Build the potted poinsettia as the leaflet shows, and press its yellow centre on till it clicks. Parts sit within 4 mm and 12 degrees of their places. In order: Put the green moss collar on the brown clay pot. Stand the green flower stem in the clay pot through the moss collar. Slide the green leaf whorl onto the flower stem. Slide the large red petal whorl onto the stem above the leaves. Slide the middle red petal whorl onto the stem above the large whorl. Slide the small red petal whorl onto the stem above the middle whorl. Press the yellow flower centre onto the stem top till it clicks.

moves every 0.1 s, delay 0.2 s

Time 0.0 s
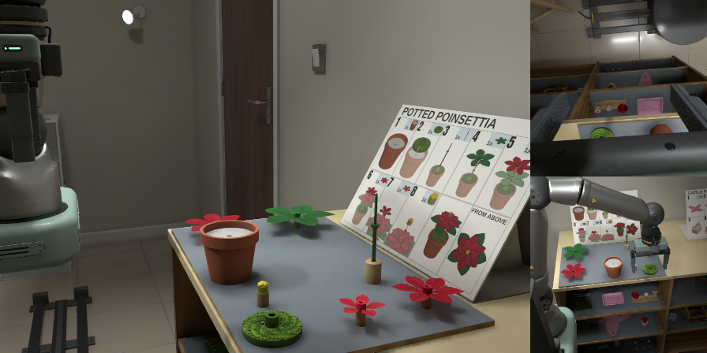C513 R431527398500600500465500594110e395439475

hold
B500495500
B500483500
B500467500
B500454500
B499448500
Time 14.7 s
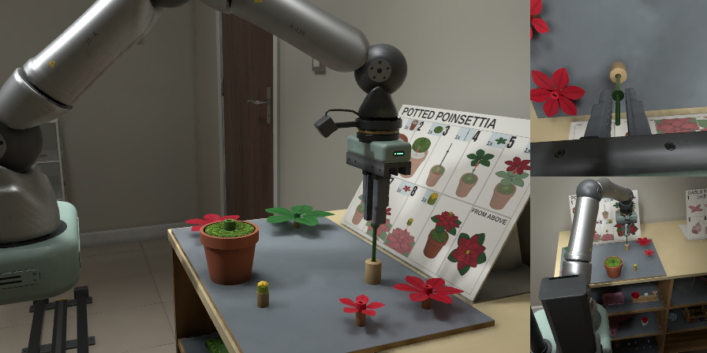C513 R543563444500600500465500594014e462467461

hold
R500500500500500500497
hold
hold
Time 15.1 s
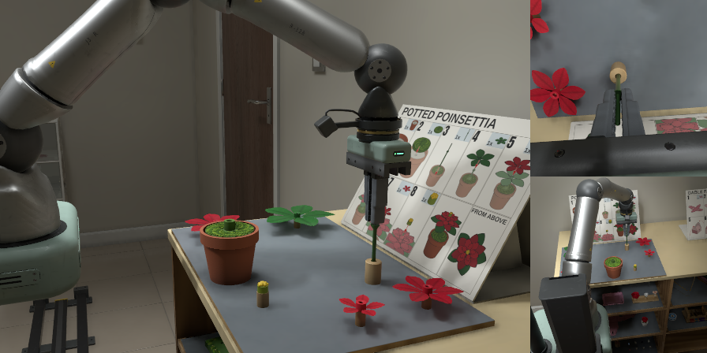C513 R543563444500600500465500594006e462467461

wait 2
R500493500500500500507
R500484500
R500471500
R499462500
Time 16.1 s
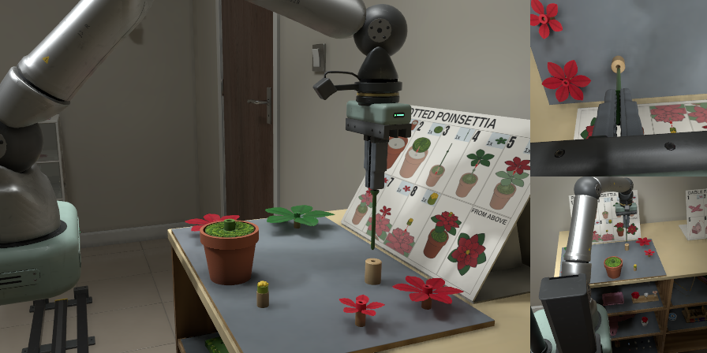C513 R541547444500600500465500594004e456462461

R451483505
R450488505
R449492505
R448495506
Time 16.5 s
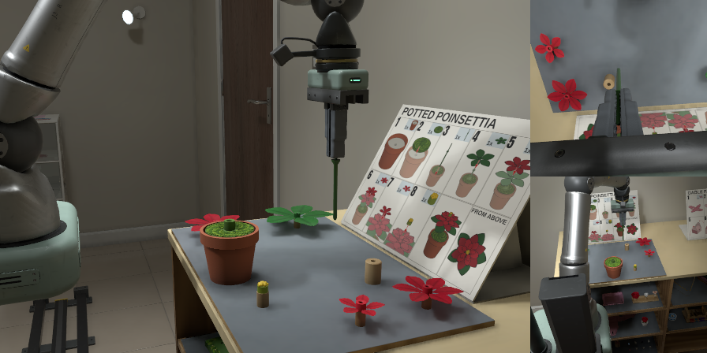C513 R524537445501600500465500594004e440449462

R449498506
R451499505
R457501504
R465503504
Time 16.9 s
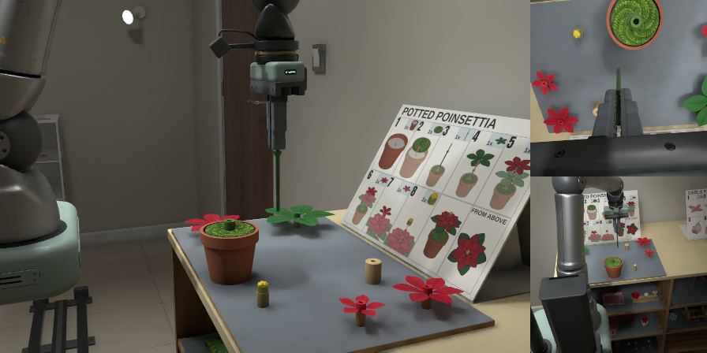C513 R501534447501600500465500594004e419440461

R477505503
R487504501
R495503500
hold
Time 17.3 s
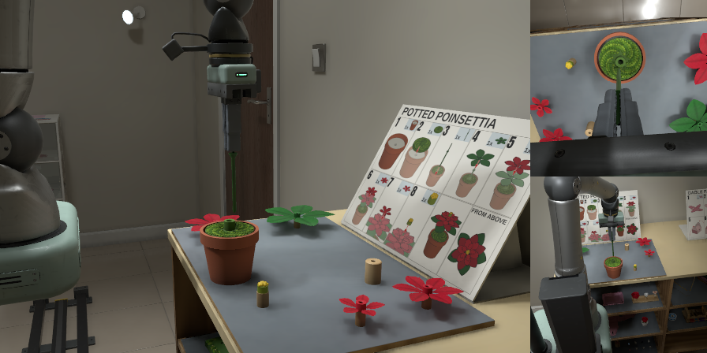C513 R486535449500600500465500594004e405437459

hold
hold
R500503501
R500507501
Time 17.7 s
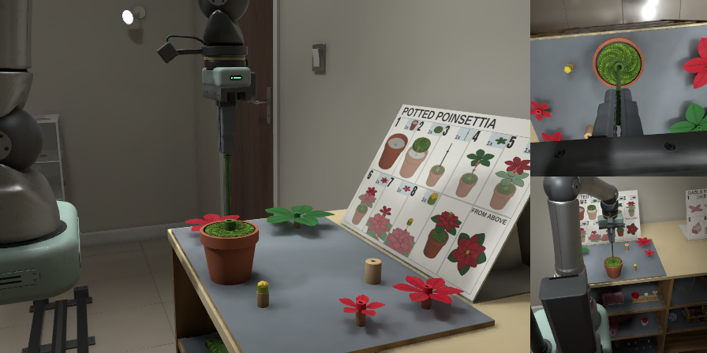C513 R485536449500600500465500594004e404437459

R500509501
R500509500
R500511500
R500513500
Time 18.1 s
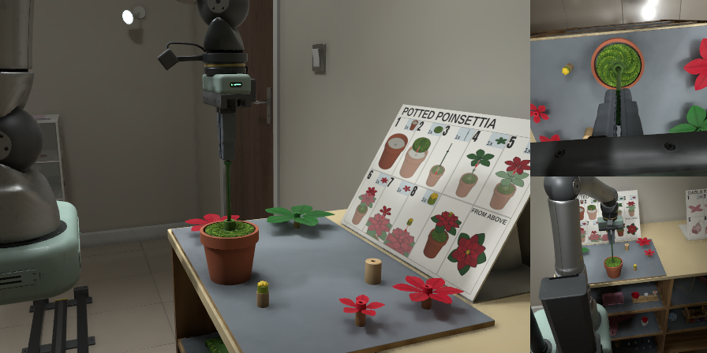C513 R485539449500600500465500594004e405438459

R500514499
R500513499
R500514500
R500515500
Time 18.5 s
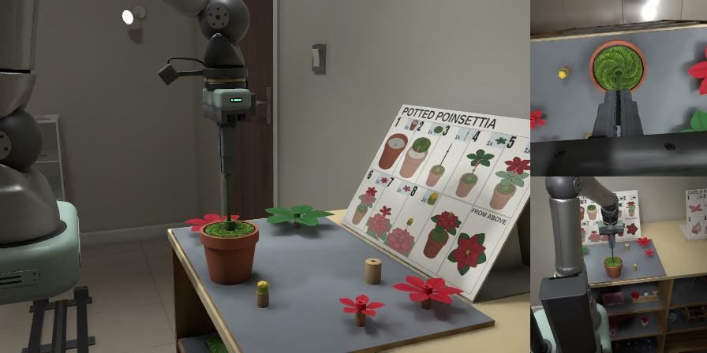C513 R485544449500600500465500594004e408438459

R500515500501500500500
R500515500
R500512500
R500507500501500500516
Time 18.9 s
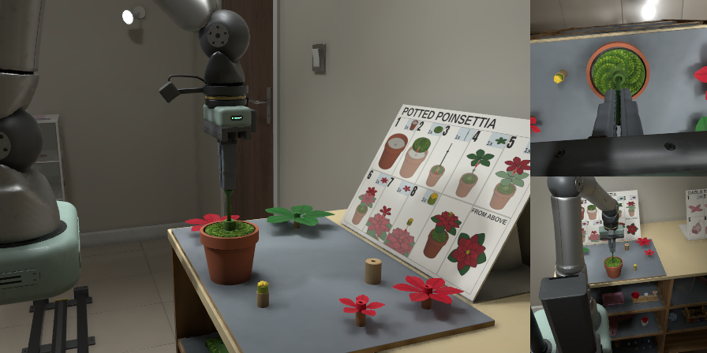C513 R485551449500600501465499594004e412439460

R500503500
hold
hold
hold
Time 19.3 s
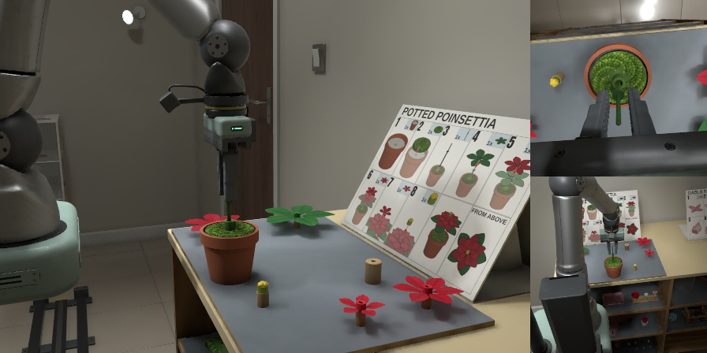C513 R485554449500600502465498594020e415439460

hold
R500493500
R500484500
R499471501
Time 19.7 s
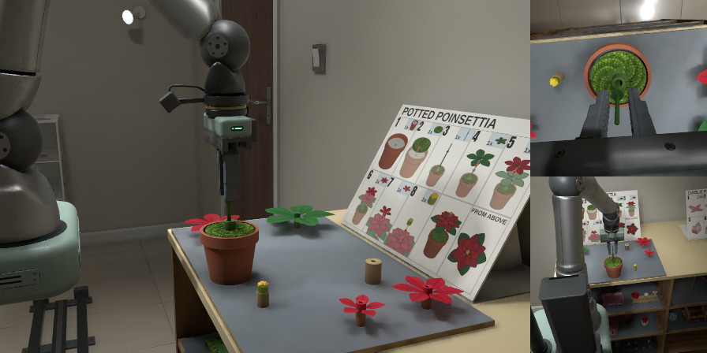C513 R485554449500600502465498594020e415439460

R501462503
R505465511
R511476521
R517490533
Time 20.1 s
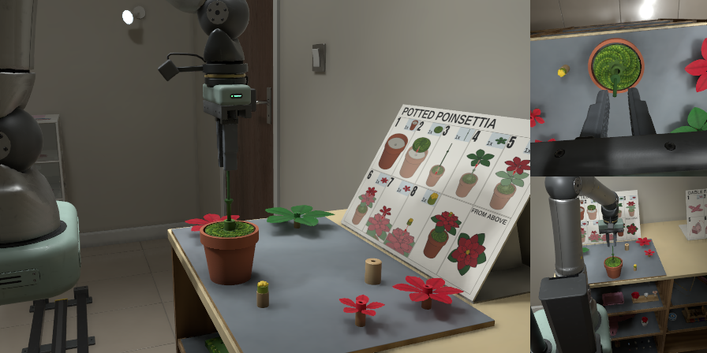C513 R485540450500600502465498594020e407438459

R521502542
R523512546499500500500
R522517545
R521521544
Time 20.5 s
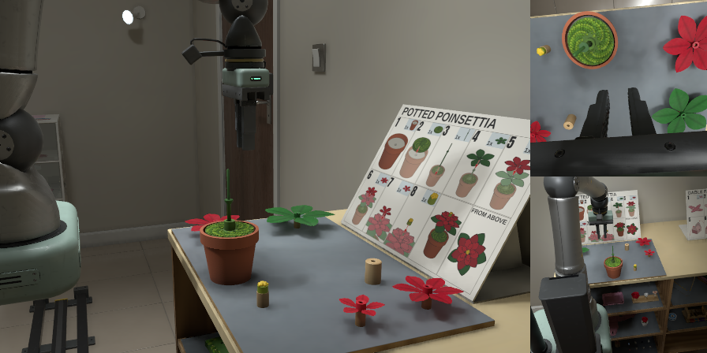C513 R493538465500600501465499594020e410438462

R521524543
R521526542
R520528541
R519530540
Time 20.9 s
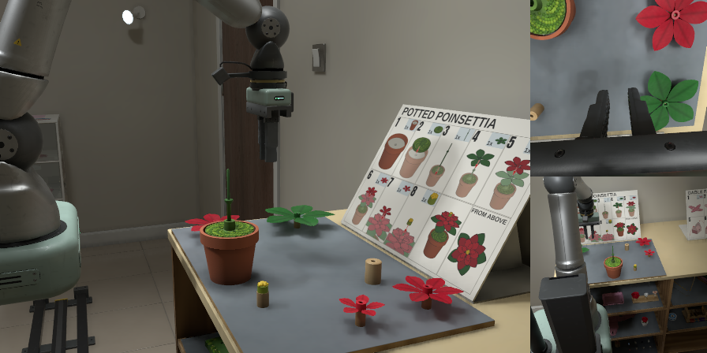C513 R501546483499600500465500594020e423442469

R519531539e529520526
R518533537
R517535534
R513533527
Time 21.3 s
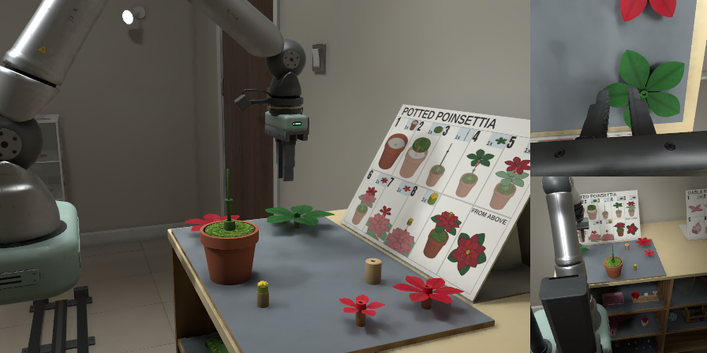C513 R510561502499600500465500594020e437450479

R510529520
R505521510500500499500
R503514504
R500506501
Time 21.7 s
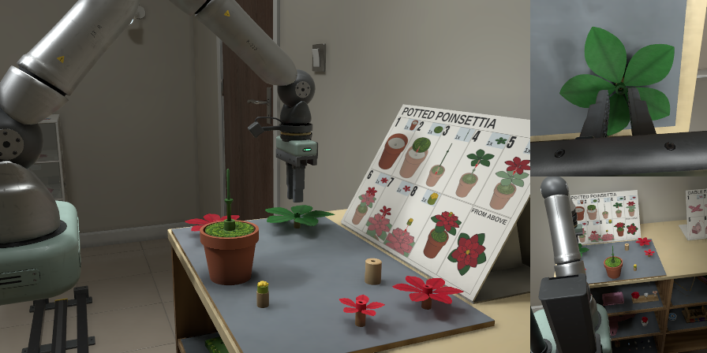C513 R515574513500600500465500594020e447460488

hold
hold
hold
R501505500
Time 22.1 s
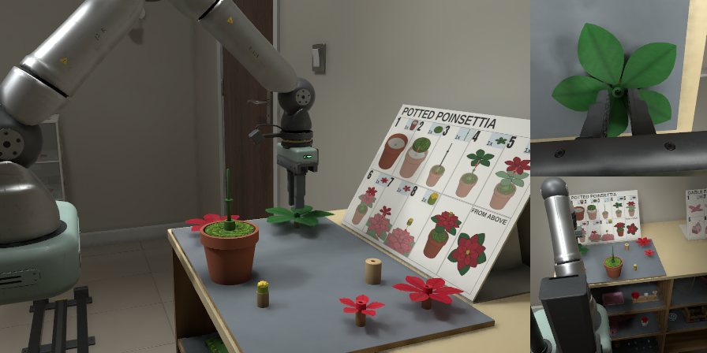C513 R516577514500600500465500594020e449462490

R502510500
R502510500
R500506499
R500505499
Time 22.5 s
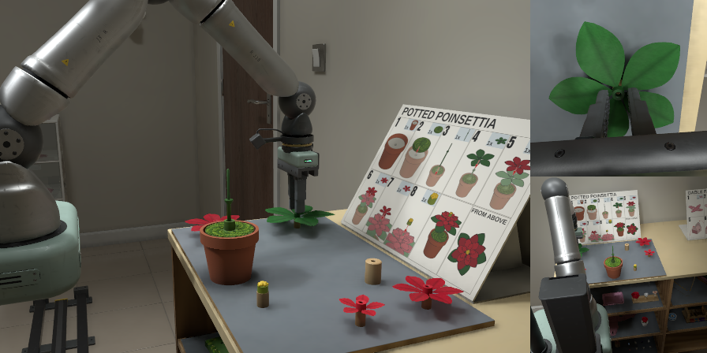C513 R516580514500600500465500594020e450463490

R500505500
hold
hold
R500500500500500500497
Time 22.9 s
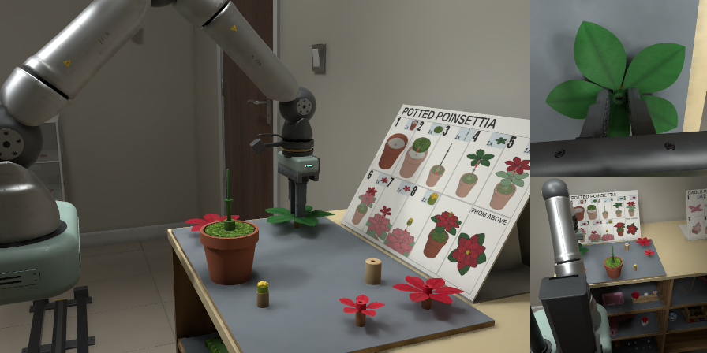C513 R516582514500600500465500594020e451464491

R500500500500500500496
hold
R500500500500500500497
hold
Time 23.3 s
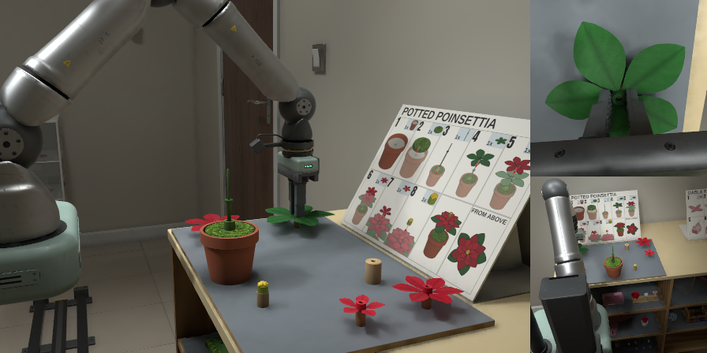C513 R516582514500600500465500594016e451464491

hold
hold
hold
R500493500
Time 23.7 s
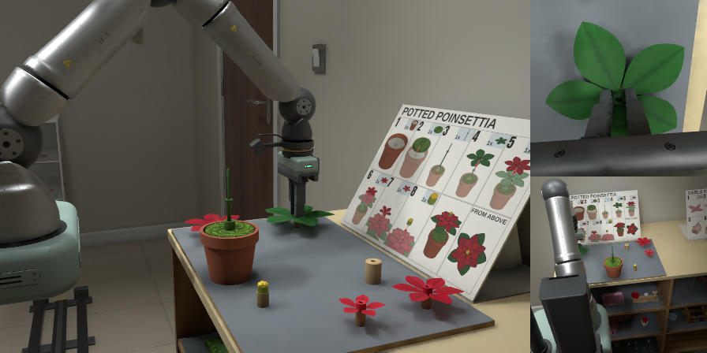C513 R516582514500600500465500594013e451464491

R500484499
R497471496
R494461491
R489457482
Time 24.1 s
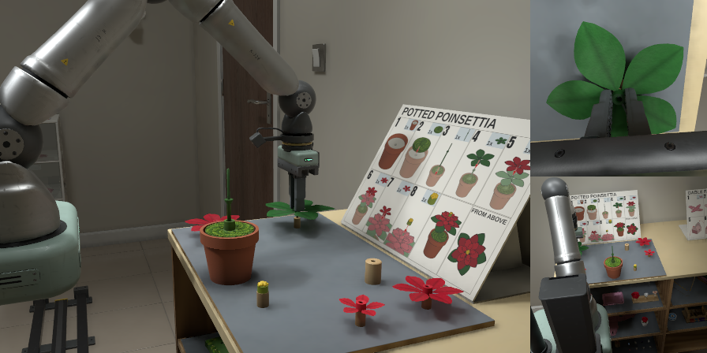C513 R516577513500600500465500594013e450463490

R486458474
R482463469
R480466466
R478470464
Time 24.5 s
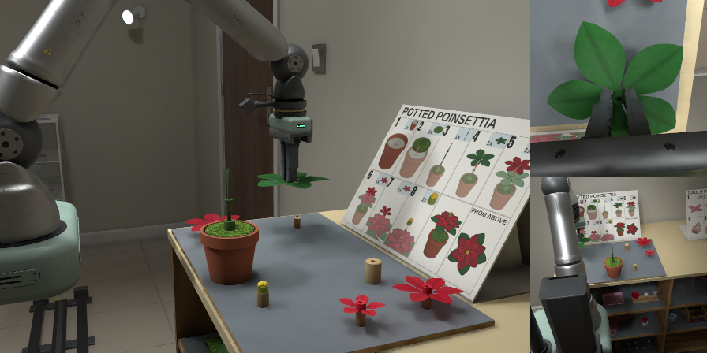C513 R512561506501600500465500594013e439453483

R477472462
R477475461
R476478460
R475481459
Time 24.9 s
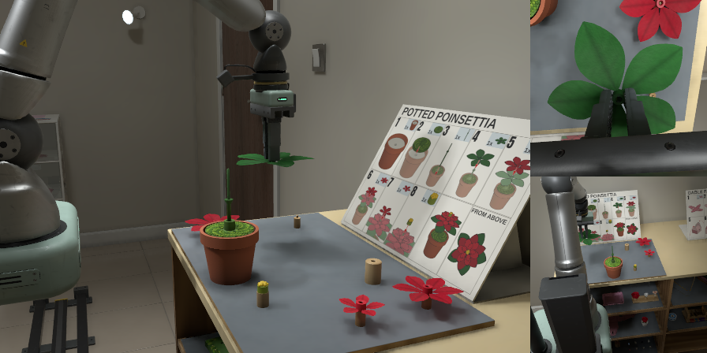C513 R501545488501600500465500594013e425444472

R476484459499500501500
R479490464
R483496471
R488502481
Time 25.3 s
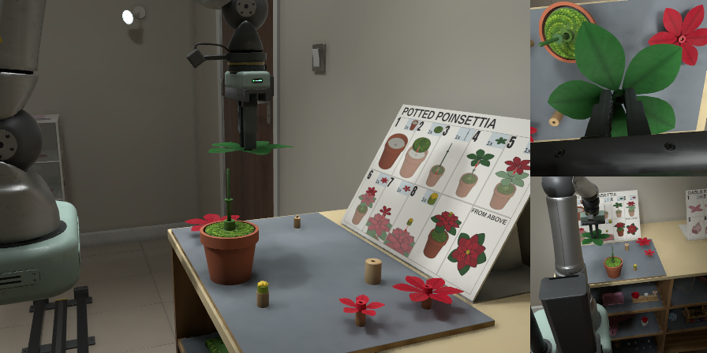C513 R492538472500600500465500594013e411439464

R494505490
R498504497
hold
R500500500
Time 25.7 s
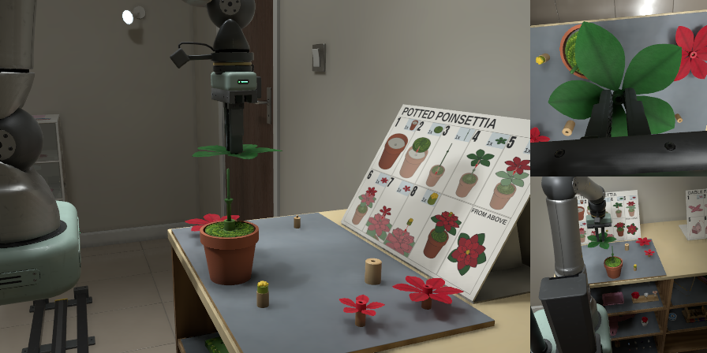C513 R486538463500600500465500594013e406438461

hold
R500500499
R500500493
R499500485
R497501476
R496501470
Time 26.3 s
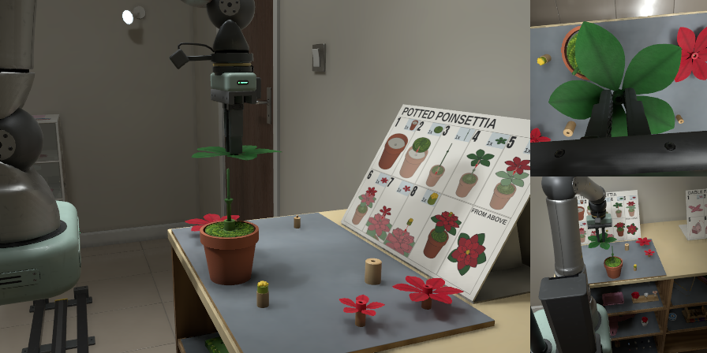C513 R486538462500600500465500594013e406438461

R497502475
R498502483
R499503492
R500504497
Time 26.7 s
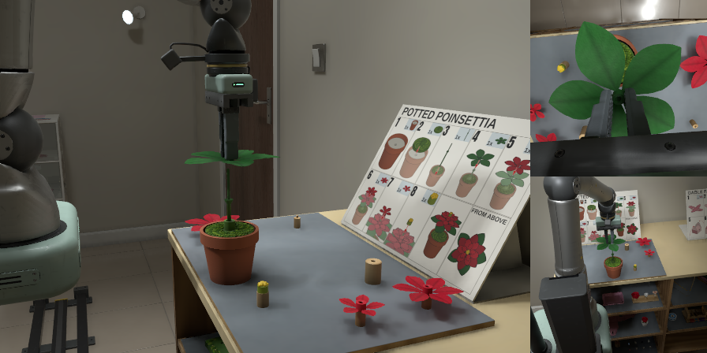C513 R485539452500600500465500594013e406438459

R501504500
R500504500
R500505500
R500505500
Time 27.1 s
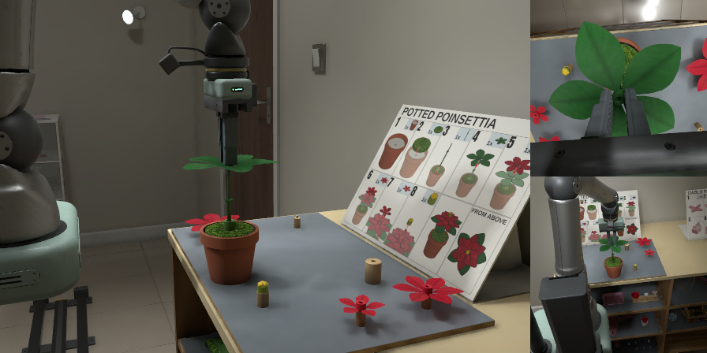C513 R485541449500600500465500594013e407438459

hold
hold
R500500501
hold
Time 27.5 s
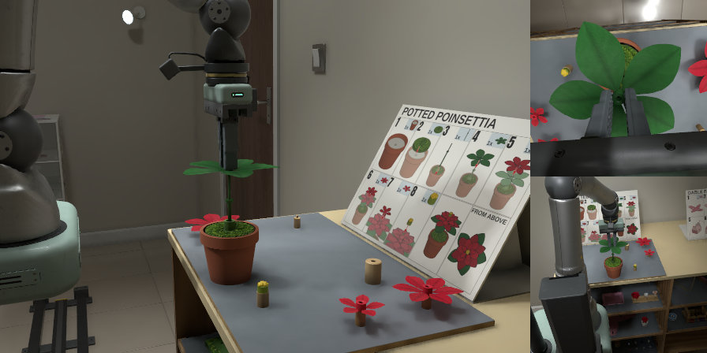C513 R485542449500600500465500594013e408438459

hold
hold
R500505500
R500510500
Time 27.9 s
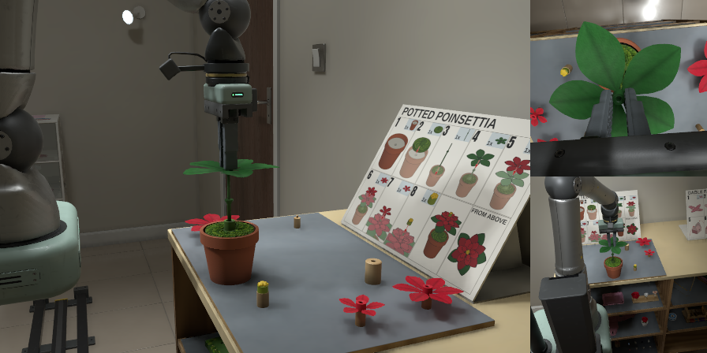C513 R485542449500600500465500594013e408438459

R500514500
R499517500
R499518500
R499516500
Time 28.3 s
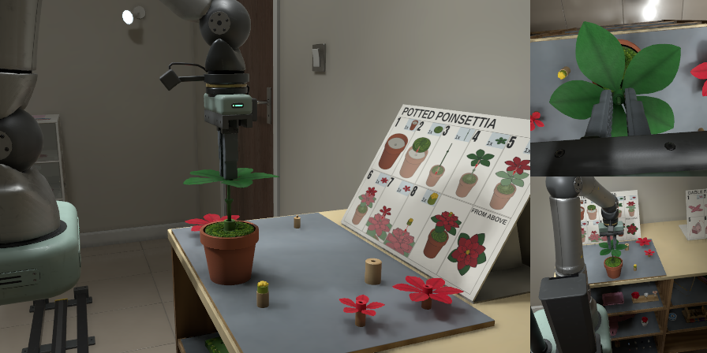C513 R485547449500600500465500594013e410438460

R500511500
R500506500500500500507
R500503500
hold
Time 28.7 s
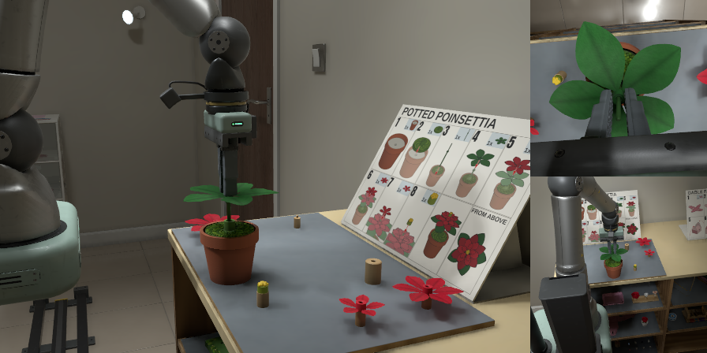C513 R485553449500600500465500594013e414439460

hold
hold
hold
hold
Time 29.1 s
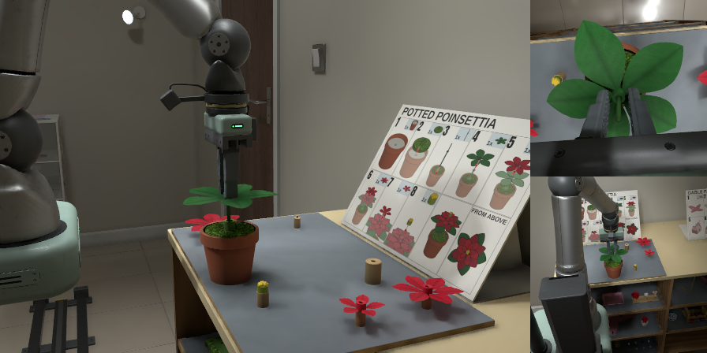C513 R485554449500600500465500594020e414439460

R500493500
R500485500
R500472500
R500463502
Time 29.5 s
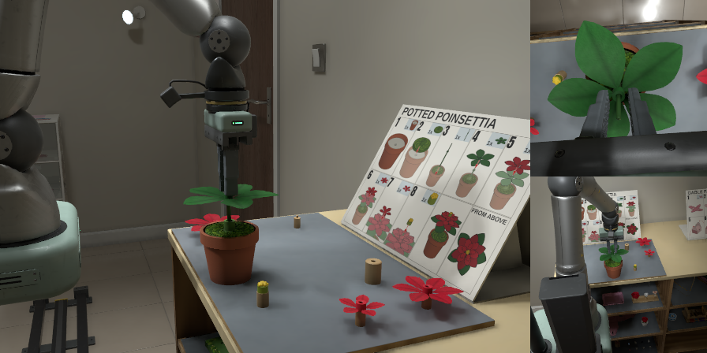C513 R485552449500600500465500594020e414439460

R497466509
R496476518
R494492531
R492506541
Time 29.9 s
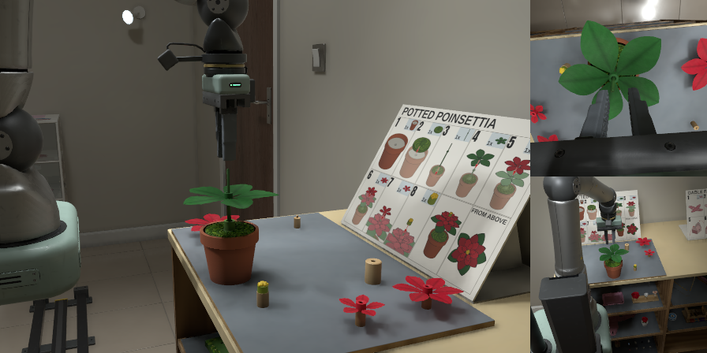C513 R484538452500600500465500594020e405437459

R491518545
R491524544
R492529542
R492532541
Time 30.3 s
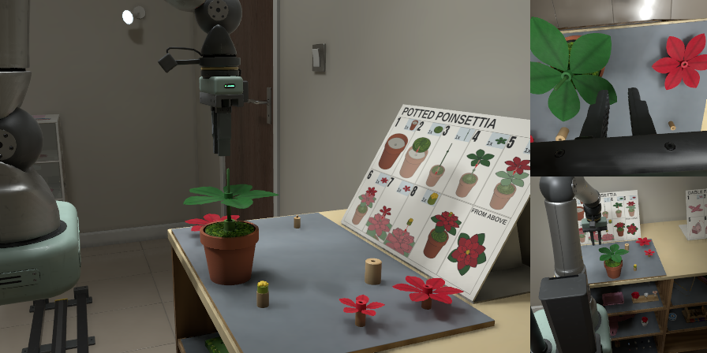C513 R481540467500600499465500594020e402437460

R492534539
R492535537
R494537534
R494538531
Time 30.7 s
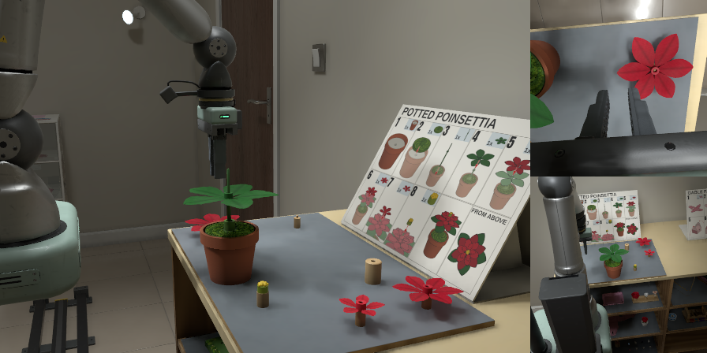C513 R477556487500600499465500594020e409438466

R495535524
R496530517
R498522509
R499514504
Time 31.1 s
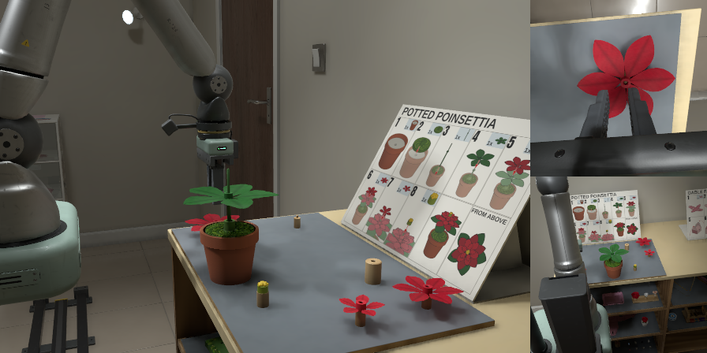C513 R474572499500600499465501594020e421442474

R500506500
hold
hold
hold
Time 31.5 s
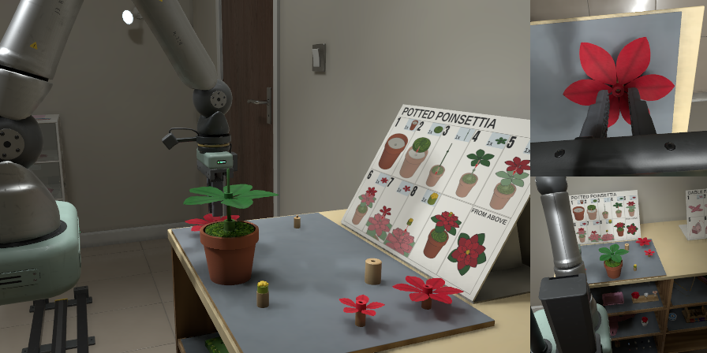C513 R474577500500600500465500594020e426445478

R500505500
R500510500
R500512500
R500509500
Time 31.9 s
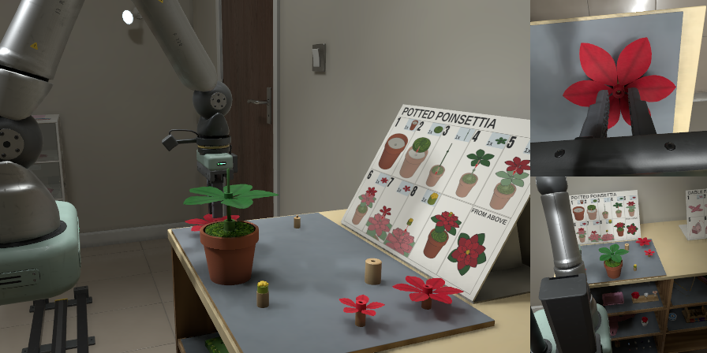C513 R474578500500600500465500594020e426445478

R500505500
hold
hold
R500500500500500499497
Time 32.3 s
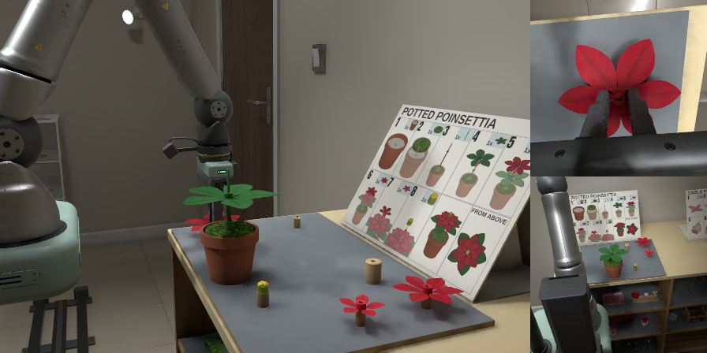C513 R474582500500600500465500594020e429447480

hold
R500500500500500500497
hold
R501500500500500500497
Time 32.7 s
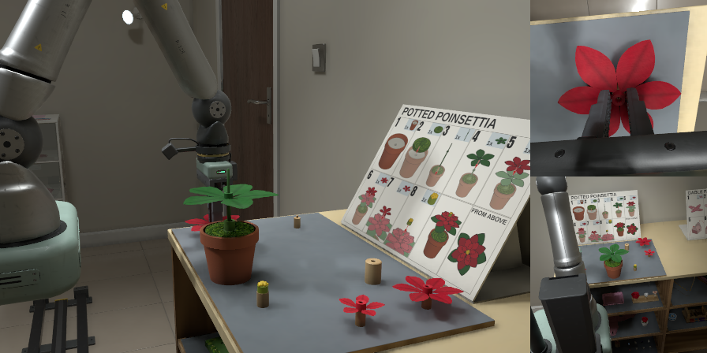C513 R474582500500600500465501594014e429447480

hold
R500500500
R500500500500500500496
R500500500500500500509
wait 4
R500492500
R500483500
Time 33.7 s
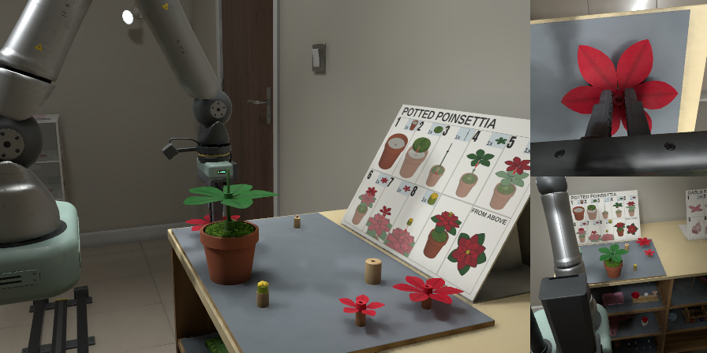C513 R474582500500600500465500594013e429447480

R501470498500503500500
R502459494500507500500
R505453487500510500500
R508452481500513501500
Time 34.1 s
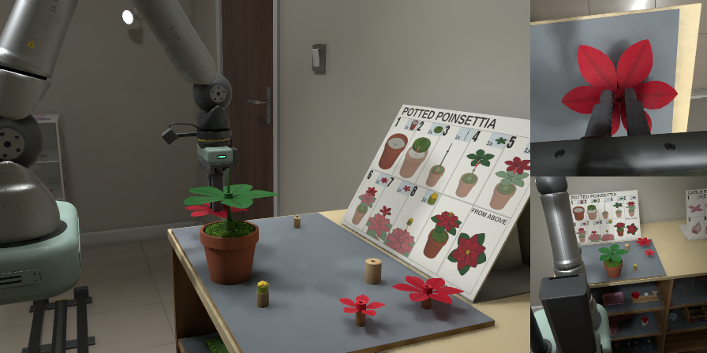C513 R474572500501600500468500595013e424444477

R511455475500514501500
R513460470500515500500
R515465465500515500500
R517469461500515500500
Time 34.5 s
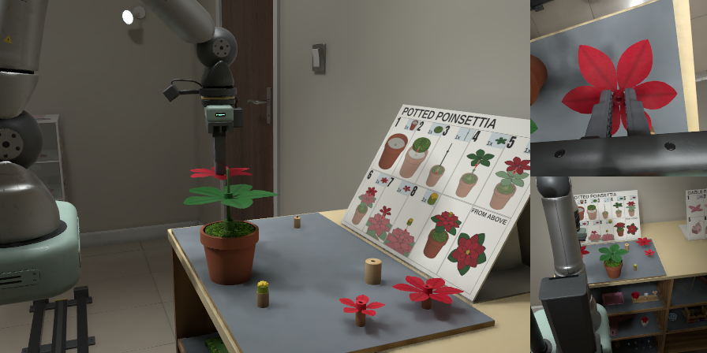C513 R478551491500600500487500599013e411439468

R518474458500513500500
R519480458499511500500
R517489462499508500500
R514497468500505500500
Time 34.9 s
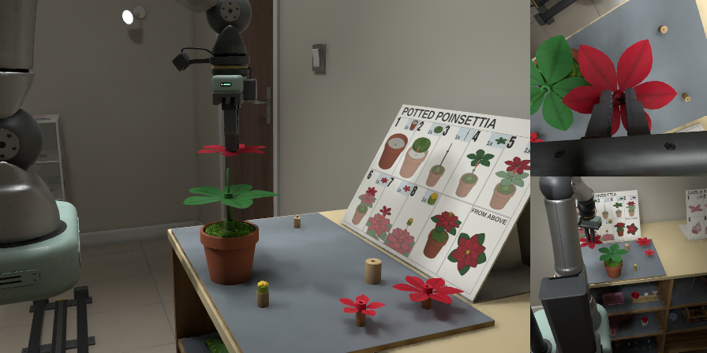C513 R485539476500600501506499600013e406438463

R509504479
R504508490
R501506497
hold
